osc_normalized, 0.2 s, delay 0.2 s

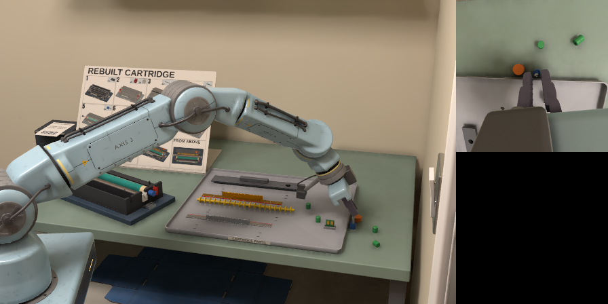R 782 278 834, 51 -7 -86, -12 -99 1, 14. Base. Camera 447 -1078 1529, 3 93 -37, 100 -4 -2

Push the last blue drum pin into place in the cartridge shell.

[0.000, -0.011, -0.030, 0.000, 0.000, 0.000, 0.61, 0.000, 0.000, 0.000]
